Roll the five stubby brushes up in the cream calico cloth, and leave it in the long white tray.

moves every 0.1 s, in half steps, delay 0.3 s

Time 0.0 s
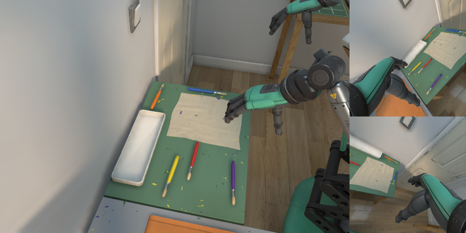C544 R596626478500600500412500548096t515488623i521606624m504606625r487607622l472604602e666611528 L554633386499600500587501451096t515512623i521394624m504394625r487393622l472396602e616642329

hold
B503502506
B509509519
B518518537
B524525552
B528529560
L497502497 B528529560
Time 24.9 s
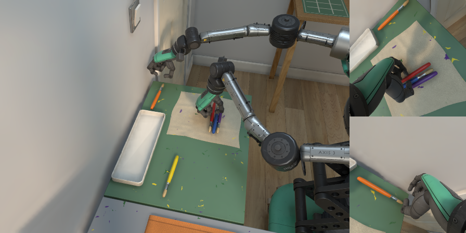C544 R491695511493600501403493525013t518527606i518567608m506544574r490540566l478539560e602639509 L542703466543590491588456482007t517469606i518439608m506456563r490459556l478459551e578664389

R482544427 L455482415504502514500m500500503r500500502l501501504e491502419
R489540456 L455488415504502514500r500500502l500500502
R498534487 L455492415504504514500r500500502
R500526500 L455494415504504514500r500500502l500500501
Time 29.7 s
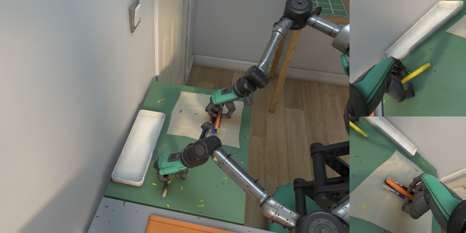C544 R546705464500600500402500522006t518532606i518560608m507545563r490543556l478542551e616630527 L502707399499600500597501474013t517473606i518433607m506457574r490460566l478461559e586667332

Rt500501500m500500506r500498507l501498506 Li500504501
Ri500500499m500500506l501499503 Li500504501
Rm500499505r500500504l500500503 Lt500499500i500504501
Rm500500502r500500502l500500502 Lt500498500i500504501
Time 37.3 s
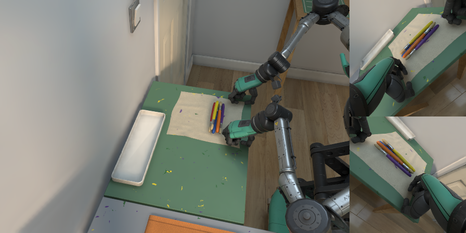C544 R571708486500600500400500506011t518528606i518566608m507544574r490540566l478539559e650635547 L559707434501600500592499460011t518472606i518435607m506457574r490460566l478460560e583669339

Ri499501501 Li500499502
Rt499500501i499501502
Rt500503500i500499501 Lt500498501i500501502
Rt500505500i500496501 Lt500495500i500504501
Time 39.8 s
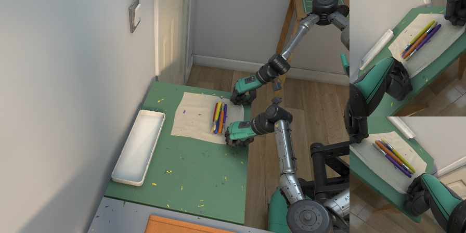C544 R572709486500600500400500506000t517541607i519555607m507544574r490540566l478539559e650635547 L560708434500600500592500460000t518461606i519447606m507457572r490460564l479460558e583669338

R503498499499500497500m500500497r500500497l501500498 L503498497499500497500m500500497r500500497l500500498
R507490498499500496500m500500497r500500497l500500498 L506490496497500495500m500500497l500500498
R506484500499500491500m500500497r500500497l500500498 L506484496497500491500m500500497r500499497l500500498
R508480501497500489500m500500497l500500498 L505480497497500489500m500500497l500499498
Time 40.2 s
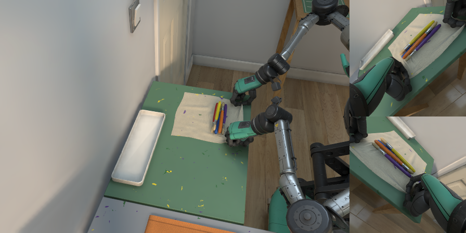C544 R571709486500600500400500506000t519541606i522554606m507544571r490540563l479540556e650635547 L560708434500600500592500460000t517460605i519448606m507457568r490460561l479460556e583669338

R508480501496500486500m500500497r500501497l500501498 L505480497498500487500t502490494m500499498r500499498l500499498
R506480500498500487500m500500497l500501498 L505478497498500487500m500499498r500499498
R502486501499500491500l500501498 Lm500499499l500499499
Rm500501498r500501499 L501496498499500497500m500499499r499499499l500499499
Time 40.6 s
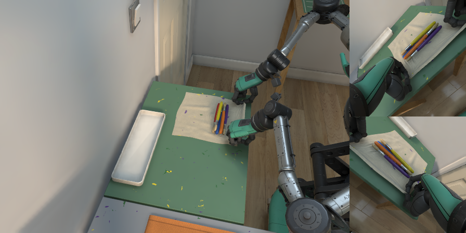C544 R573706486507600498400507506000t519541606i523554606m507544566r490540559l479540554e651634547 L561704433507600498592493460000t517460606i519448606m507457564r490459558l479460553e582668339

Rr500501499l500501499 Lr499498499
R502500501
Rr500501499
Rr500501499
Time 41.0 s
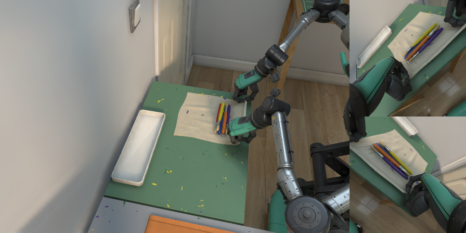C544 R574704486512599497401512506000t519541606i523554606m507544563r490541557l478541552e650632547 L562702433512599497591488460000t516460606i519448606m507455563r490458556l478458551e581667339

Li502509495
Rr499501499
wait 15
R497498501 L498496499
R486490504499500497500 L486488504499500497500
R473480506 L473480506
R466476508499500496500 L466478508499500496500
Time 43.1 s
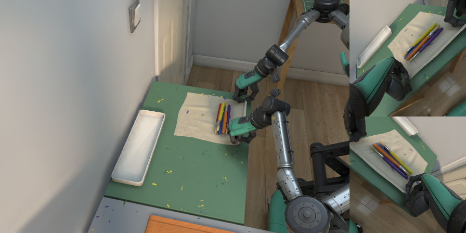C544 R574704486512599497401512506000t519541606i523554606m507545563r489543556l478542551e650633547 L562702433512599497591488460000t516460606i519448607m507455563r490457556l478458551e581667339

R466476508499500496500e479480493 L466476508499500496500
R468478508497500495500 L468480508500500494500
R468482508498500493500 L468484506498500493500e489484515
R468486508498500493500 L468486506498500493500
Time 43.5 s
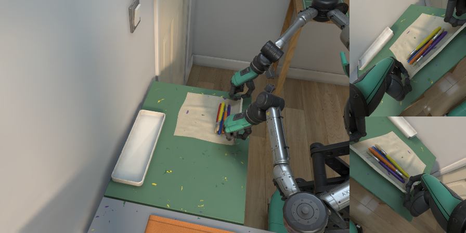C544 R569701487514599497401514506000t519541606i523554606m507545563r489543556l478542551e647631546 L557699434514599496591486461000t516460606i519448607m507455563r490457556l478458551e580665342

R468490508498500493500 L468490508498500493500
R468494508497500491500 L466494508499500491500
R468498508497500491500 L466498508499500489500
R468502508497500491500 L466504508497500491500
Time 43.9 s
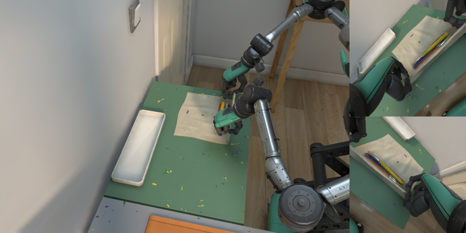C544 R562697489519598495402519506000t519541606i523554606m507545563r489543556l478542551e642627543 L550695436519598495590480461000t516460606i519448607m507455563r490457556l478458551e577662345

R468508508497500489500 L468510508497500491500
R470516507498500487500 L472516508498500487500
R473522504496500486500 L477522507499500485500
R483526501496500488500 L484526505497500489500
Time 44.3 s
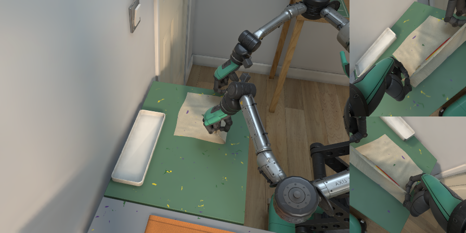C544 R555696490526596493404527505000t519541606i523554606m507545563r489543556l478542551e635627541 L543695438527596493588473461000t516460606i519448607m507455563r490457556l478458551e575661351

R490524499499500491500i497492496 L492524504496500492500
R496514499t500505496i497495497m500500502r500499502l500499501 L499514504499500496500t502494497i501504497m500500502r500501502l500501501
Rt500496499i497503500m500499507r500498506l501499503 Lt502502500i500495500m500501504r500502506l501503503
Rt501490502i499508501m500499509r501497507l501498507 Lt501508501i498489501m500501509l501502507
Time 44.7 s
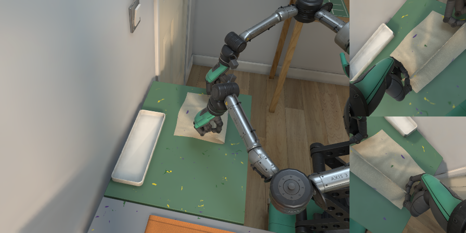C544 R550701491536593491407537504000t519541606i523554606m507545563r489543556l478542551e628628537 L538699439536593491585463462000t516460605i519448607m507455563r490457556l478458551e574662356

Rt500490503i498510502m500499505r500499507l501498506 Lt501510501i498489501m500500506r500501508
Rt500492502m500500502 Lt500508501m499500506
Rt500497499i500503500m499500502r500501503l500499502 Lt500503500i500498500m499501504r500501503l500500502
Rt500500499m499500504r500500502l500500502 Lr500500501
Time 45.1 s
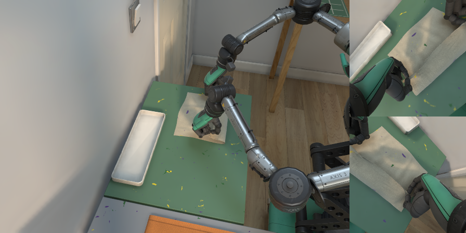C544 R550703491538592491408538504000t518538605i519557606m507544569r490540561l478540554e626629536 L538701439538592491584461462000t518462605i519444607m507456567r490459560l479461554e574662357

R500498500t500498499i500502500m500500502 L500498500t500502500i500498500m500500502r500500501l500500501
R498488499501500504500m500500502 L497488501500500506500
R491478501503500511500t500499500i499500500 L491478501503500511500t500501500i500499500
R472470509504500518500 L470472507505500516500
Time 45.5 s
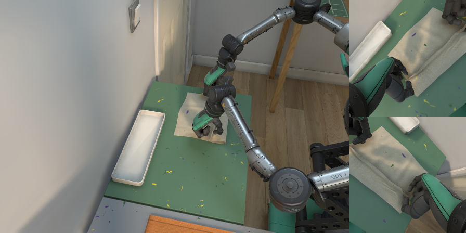C544 R550703491538592491408538504008t518530607i518564608m506543572r490540565l478539559e626629536 L538701440538592491584461462008t517469606i518437608m506457573r490460565l478461559e574663357

R449470514506500521500i500499500 L447470514506500521500
R433480518506500521500e482492485 L431480517505500523500
R426492520505500523500e480498485 L427492518505500523500
R424498519505500523500e478506484 L427500518505500523500
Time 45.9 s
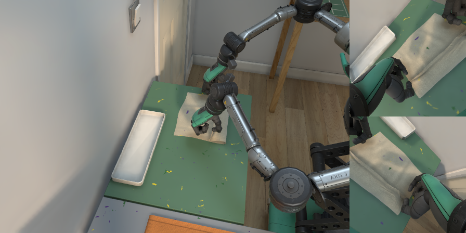C544 R546699492530595493405531505010t518529606i517565608m506543574r490540566l478539560e627628536 L534697440531595493587469461010t517471606i518435608m506456574r490460566l478461559e574661357

R429504518505500523500e476512484 L429504516505500523500
R442506516504500525500e483506488 L441508514504500525500
R460510512505500523500e493508496 L459510509505500523500
R479506506504500514500 L481508506504500514500
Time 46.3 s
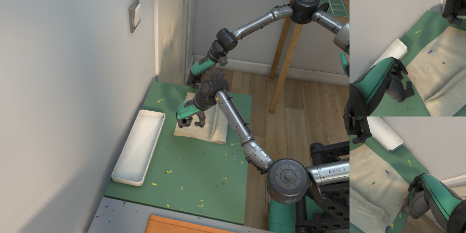C544 R530696496515599496401515506010t518529606i518565608m506543574r490540566l478539560e623628533 L518695444515599496590485460010t517470606i518435608m506456574r490460566l478461559e573659361

hold
L500500500501500503500
hold
hold
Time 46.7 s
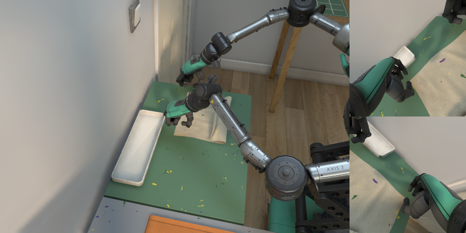C544 R520698499501600500400501506010t518529606i518565608m506543574r490540566l478539560e620629531 L508696447501600499592499460010t517470606i518435608m506456574r490460566l478461559e573659363

R499530502 L497528501
R497556501 L493556502
R498554499 L495554503e503514503
R498532499 L498532499
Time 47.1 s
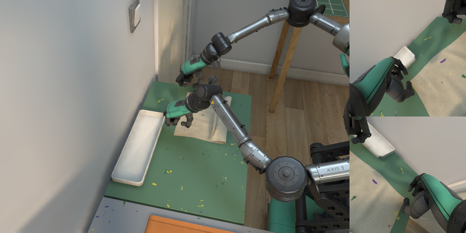C544 R520698499501600500400501506010t518529606i518565608m506543574r490540566l478539560e620629531 L508696447500600500592500460010t517470606i518435608m506456574r490460566l478461559e573660363

R500520500 L501518498
R502514501 L503514499
R500508500 L503512499
R500506500 Li499500501
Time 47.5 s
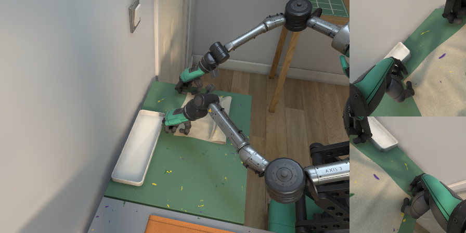C544 R519708499501600500400501506010t518529606i518565608m506543574r490540566l478539560e618634530 L507706447500600500592500460010t517470606i518435608m506456574r490460566l478461559e573663364

hold
Rt500502500i500498500 Lt500498501i500502501
Rt500504500i500495500 Lt500496501i500504501
hold
Rt500503501i500496501 Li500504501
